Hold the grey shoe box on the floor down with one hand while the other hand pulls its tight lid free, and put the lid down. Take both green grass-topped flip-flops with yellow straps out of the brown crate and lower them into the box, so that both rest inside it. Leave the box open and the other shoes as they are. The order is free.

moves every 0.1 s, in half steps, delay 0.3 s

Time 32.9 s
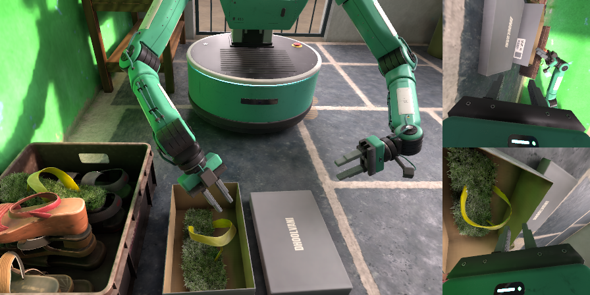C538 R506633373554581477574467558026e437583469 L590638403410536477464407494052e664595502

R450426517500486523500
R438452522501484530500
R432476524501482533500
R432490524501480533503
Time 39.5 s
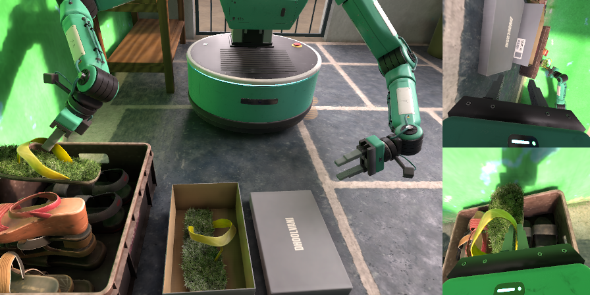C538 R392611397432569475486522597006e393547492 L590638403410537477464407494052e664595502

hold
hold
R522492490500494500500
R548488480500488500500
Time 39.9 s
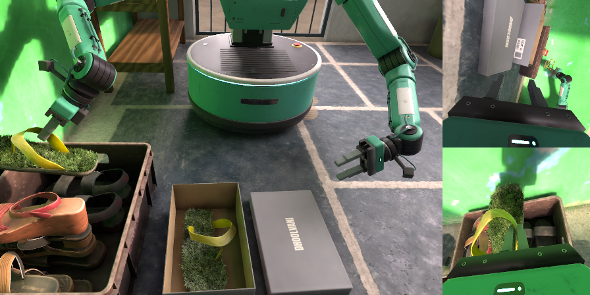C538 R392607397432569475486522597006e392544492 L590638403410537477464407494052e664595502

R576482467502480499500
R591478460500476497500
R600480456500472497500
R600484456503468498500
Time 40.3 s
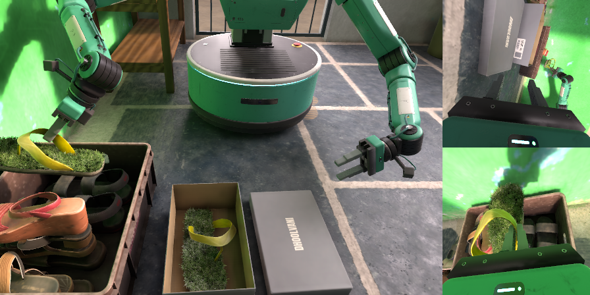C538 R400605393434569470479521596006e394545489 L590638403410537477464407494052e664595502

R594490458503464498500
R587492461503462498500e520498474
R581496466503462498500e518494475
R575496469503462498500
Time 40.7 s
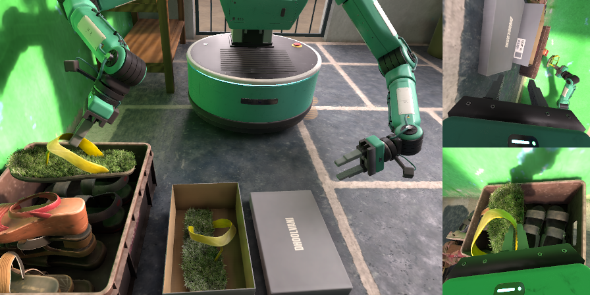C538 R423602382446572456455519587006e400546481 L590638403410537477464407494052e664595502

R572500471503462498500
R567500472502462496500
R568502473502462496500
R566500473503464498500
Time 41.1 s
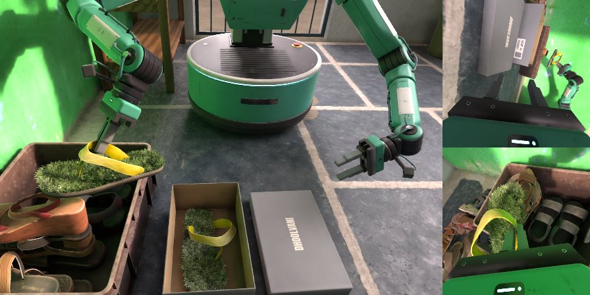C538 R436602377458574447436518575006e403545477 L590638403410537477464407494052e664595502

R566500473503464498500
R568500473505462496500
R567502475505462496500
R568502476502462496500
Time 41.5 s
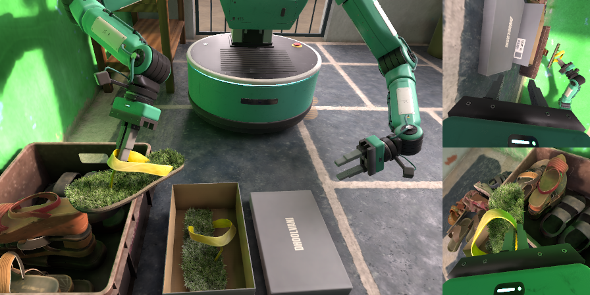C538 R450603371475576440419517556006e406545474 L590638403410537477464407494052e664595502

R568502476502462496500
R568500476503464498500
R568500476503464498500
R567502478503462498500
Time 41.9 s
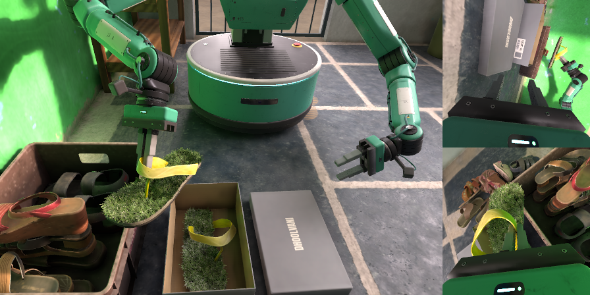C538 R466605365496579438406518529006e410546470 L590638403410537477464407494052e664595502

R567504478503462495500e533498471
R567512478503464495500
R556534481503470498500
R544560488502476499500
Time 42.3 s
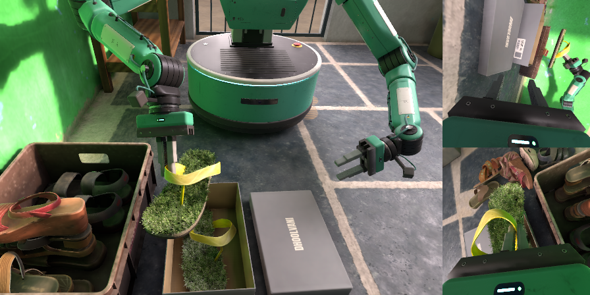C538 R479606360512580442402519507006e416546465 L590638403410537477464407494052e664595502

R526576494500486497500
R509580498499494498500
R500584500
R501584502
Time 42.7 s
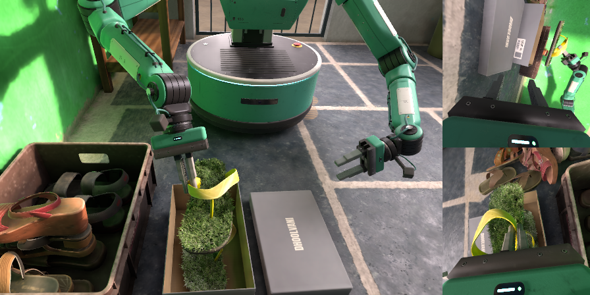C538 R488617357523581446403521490006e424551461 L590638403410537477464407494052e664595502

R500584503
R500580503
R498572501e530532496
R500562500
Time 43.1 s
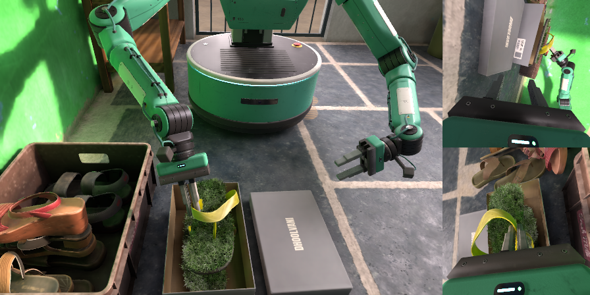C538 R488635357523581446403521489006e428560461 L590638403410537477464407494052e664595502

R500544500
R501530502
R498516501
R498512501502500499521
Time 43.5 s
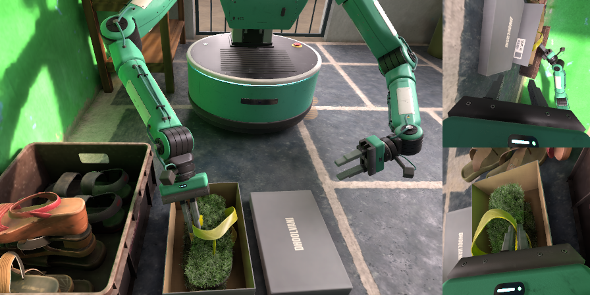C538 R488649357523581446403521489006e434566460 L590638403410537477464407494052e663595502

R501508502
hold
hold
hold
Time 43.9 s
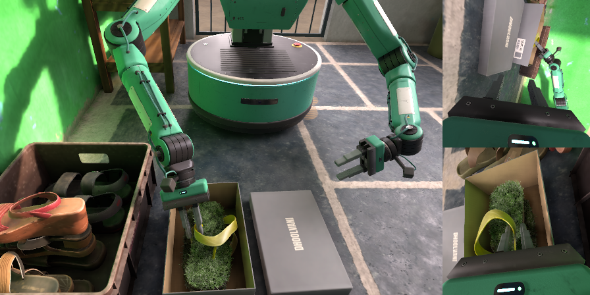C538 R488652357524581446403521489027e436567460 L590638403410537477464407494052e663595502

hold
hold
R497486505
R494474512
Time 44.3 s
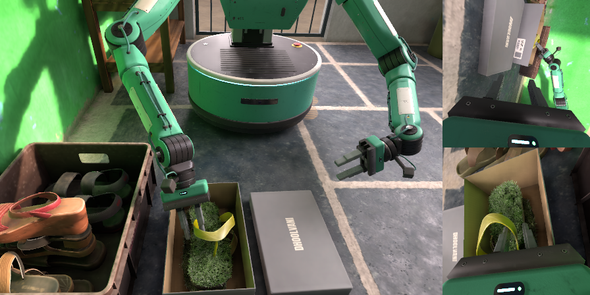C538 R488652357524581446403521489027e436568460 L590638403410537477464407494052e663595502

R492458516
R492448519
R494426515
R495408509500500500503
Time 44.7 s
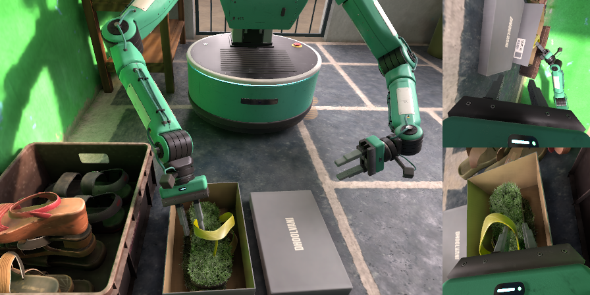C538 R487648359523581446403521489027e431565461 L590638403410537477464407494052e663595502

R496396508
R494394512500500500511
R492398525
R484406538500500500519e451450522
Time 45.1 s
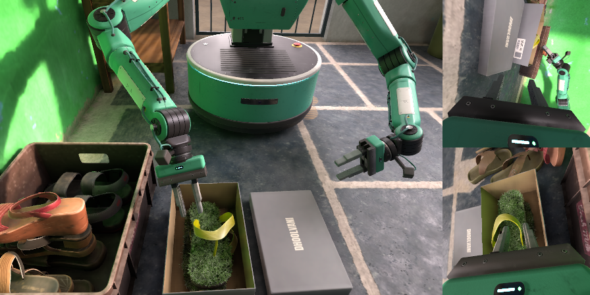C538 R486630361523581446403521489030e423557463 L590638403410536477464407494052e663595502

R477414552
R473420560500500500510
R477436554
R482454542
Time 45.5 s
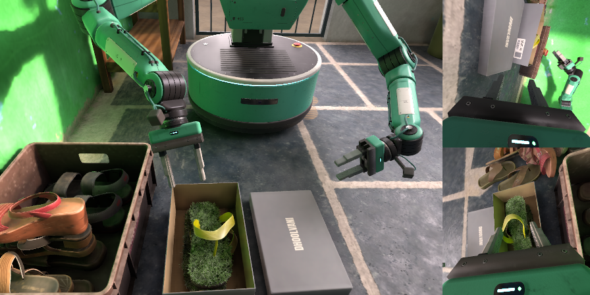C538 R482609370523581446403521489069e412547468 L590638403410537477464407494052e664595502

R490476523
hold
hold
hold
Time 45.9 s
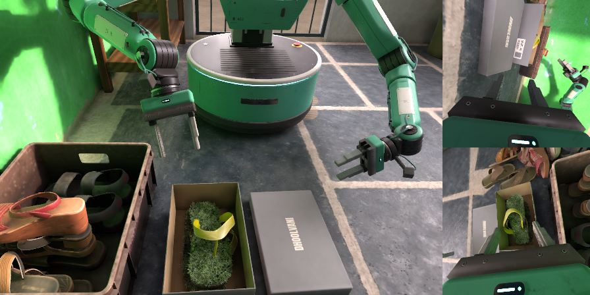C538 R479601377523581445403521490070e405542475 L590638403410537477464407494052e664595502

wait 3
R500498503
hold
hold
R500498500
hold
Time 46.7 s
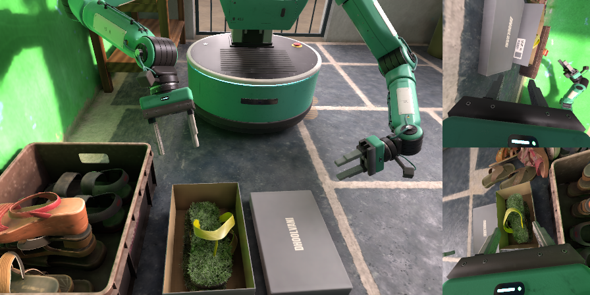C538 R479601377523581446403521489070e404542475 L590638403410537477464407494052e664595502

hold
hold
hold
hold
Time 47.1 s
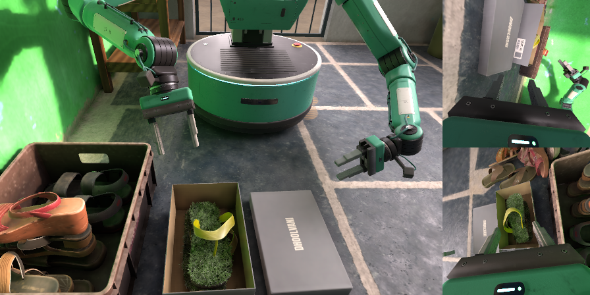C538 R479601377523581446403521489070e405542475 L590638403410537477464407494052e664595502

hold
hold
hold
hold
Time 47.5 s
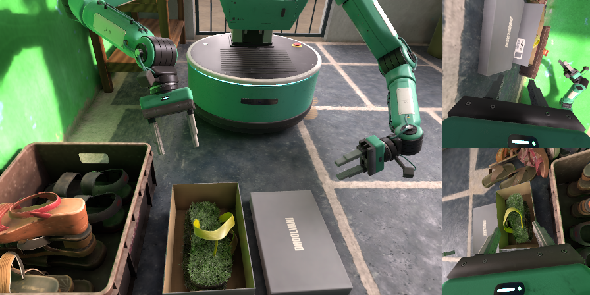C538 R479601377523581446403521489070e405542475 L590638403410537477464407494052e664595502

done
